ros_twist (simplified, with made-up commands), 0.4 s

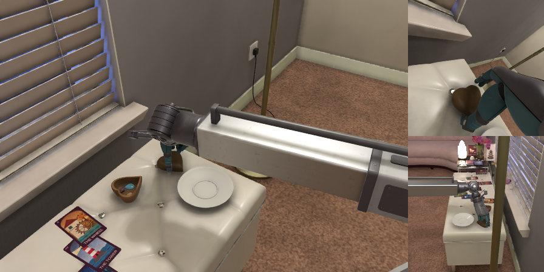R 882 139 28, 0 1 -100, 60 -80 0, 80, tips 15 0 122, 24 95 122, 7 95 123, -9 32 79, -18 32 70. Camera 294 622 700, 54 -57 -62, -73 -69 -1

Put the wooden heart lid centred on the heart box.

twist: {linear: {x: 0.000, y: 0.001, z: -0.026}, angular: {x: 0.00, y: 0.00, z: 0.00}}
gripper: {position: 0.053}
thumb: {thumb_x: 0.003, thumb_y: 0.045, thumb_z: -0.003}
index: {index_x: -0.002, index_y: -0.023, index_z: 0.002}
middle: {middle_x: 0.000, middle_y: -0.023, middle_z: -0.002}
ring: {ring_x: 0.000, ring_y: -0.002, ring_z: -0.008}
little: {little_x: 0.003, little_y: -0.001, little_z: -0.004}
